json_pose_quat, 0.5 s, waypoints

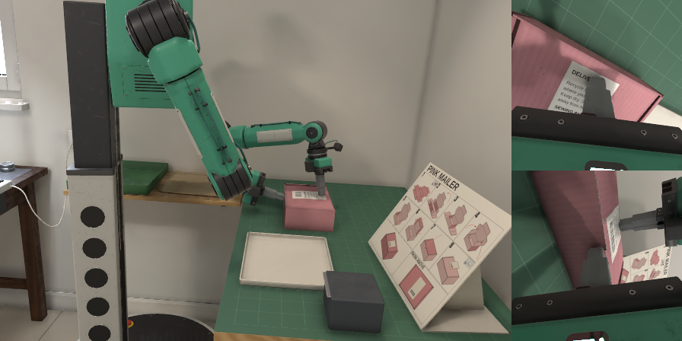R 458 113 66, 95 -18 -27, 27 -5 96, 0. L 594 84 92, 15 -17 -97, 15 -97 19, 0. Base. Camera 134 -1263 577, 16 94 -29, 99 -15 5
{"right": {"position": [0.458, 0.113, 0.066], "rotation": [0.466, 0.613, 0.509, 0.385], "gripper": 0.000}, "left": {"position": [0.594, 0.084, 0.092], "rotation": [0.092, 0.990, 0.084, 0.068], "gripper": 0.000}, "base": [0.000, 0.000, 0.000]}

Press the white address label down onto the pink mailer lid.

{"right": {"position": [0.459, 0.113, 0.065], "rotation": [0.465, 0.614, 0.510, 0.383]}, "left": {"position": [0.531, 0.096, 0.083], "rotation": [0.091, 0.990, 0.085, 0.062]}}
